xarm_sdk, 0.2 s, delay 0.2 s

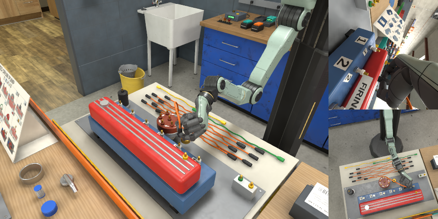R 769 364 1013, 93 6 -37, -6 100 0, 1, tips 24 42 127, 24 69 130, 8 54 75, -14 52 67. Base. Camera 982 1008 1618, -20 -78 -59, -97 25 -1
arm.set_servo_cartesian([768.8, 363.5, 1012.6, 179.5, 68.4, -176.8])
arm.set_gripper_position(8)
arm.move_thumb(23.7, 41.6, 127.1)
arm.move_index(24.4, 69.5, 130.0)
arm.move_middle(8.2, 54.2, 75.2)
arm.move_ring(-13.5, 51.8, 67.0)
base.move(0.0, 0.0, 0.0)

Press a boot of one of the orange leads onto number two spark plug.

arm.set_servo_cartesian([768.8, 364.2, 1006.0, 176.4, 69.7, -179.7])
arm.set_gripper_position(0)
arm.move_thumb(25.3, 55.8, 121.3)
arm.move_index(27.5, 52.9, 121.4)
arm.move_middle(8.2, 55.2, 72.2)
arm.move_ring(-13.5, 52.8, 65.5)
base.move(-0.1, 0.0, 0.0)
